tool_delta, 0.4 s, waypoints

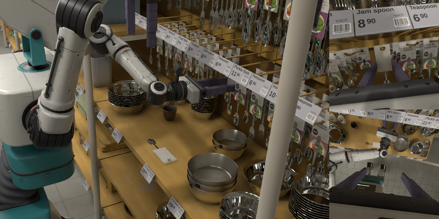R -62 309 1076, 0 100 0, 46 0 -89, 128. L 231 513 1217, 94 0 34, 34 -1 -94, 54. Camera 829, 1 45 89, 100 -2 0

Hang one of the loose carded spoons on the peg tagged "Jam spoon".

R500500500 L500500499500500500515
